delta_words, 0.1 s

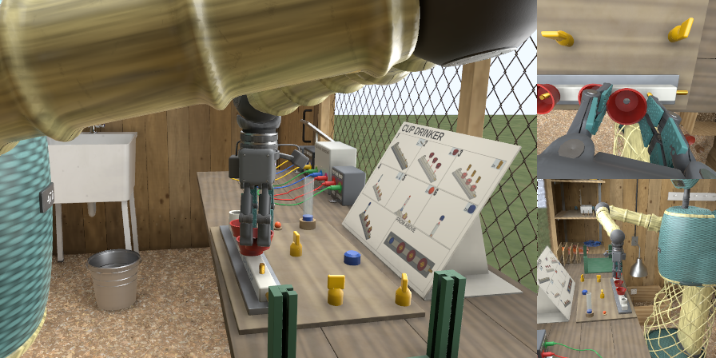R -16 265 794, -1 100 0, -9 0 -100, 54. Base. Camera 374, 0 21 98, 100 -1 0

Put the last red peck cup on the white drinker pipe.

R right 5 up 8 near 22 tipaway 0 close 2 B500500500
